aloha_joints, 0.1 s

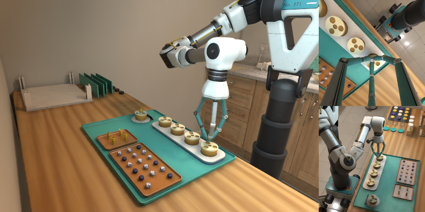R joints 50 34 -77 131 57 -102 -17, 384 -47 68, 1 0 -100, -28 96 0, 11, tips 0 -12 199, 10 6 199, -10 6 199. Torso joints 483. Base. Camera 901 370 414, -55 -76 -35, -82 57 4
[0.875, 0.599, -1.350, 2.285, 1.000, -1.784, -0.296, 0.06, 0.000, -0.012, 0.199, 0.010, 0.006, 0.199, -0.010, 0.006, 0.199, 0.483, 0.000, 0.000, 0.000]

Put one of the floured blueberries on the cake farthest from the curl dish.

[0.875, 0.600, -1.349, 2.284, 1.004, -1.784, -0.298, 0.00, 0.000, -0.008, 0.198, 0.005, 0.003, 0.198, -0.006, 0.002, 0.197, 0.483, 0.000, 0.000, 0.000]
